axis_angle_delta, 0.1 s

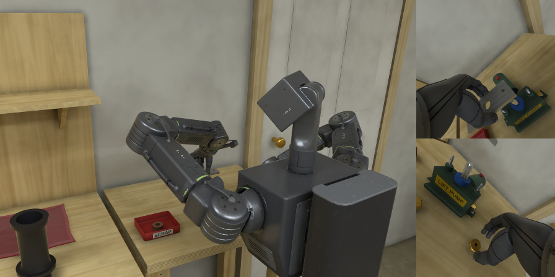R 440 -189 41, 0 0 -100, 100 -10 0, 36, tips 13 15 105, 20 64 105, 5 63 105, -9 34 55, -18 33 49. L 525 -33 169, -1 1 -100, -100 9 1, 34, tips 13 -15 104, 19 -62 106, 5 -62 105, -9 -36 47, -18 -35 43. Base. Camera -557 687 777, 78 -53 -35, -55 -83 3

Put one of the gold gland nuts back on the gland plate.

right position: 0.0 0.0 -0.3; rotation: -0.58 0.82 -0.02 0.1; gripper: 3.6; thumb: 0.0 0.0 0.0; index: 0.0 0.0 0.0; middle: 0.0 0.0 0.0; ring: 0.0 0.0 0.0; little: 0.0 0.0 0.0
left position: 0.5 -3.9 -3.7; rotation: -0.69 -0.71 -0.15 0.5; gripper: 1.9; thumb: 0.2 -3.0 -0.9; index: -0.1 1.5 -0.3; middle: -0.1 1.6 -0.5; ring: 0.0 0.0 0.0; little: 0.0 0.0 0.0
base: 0.0 0.0 0.0
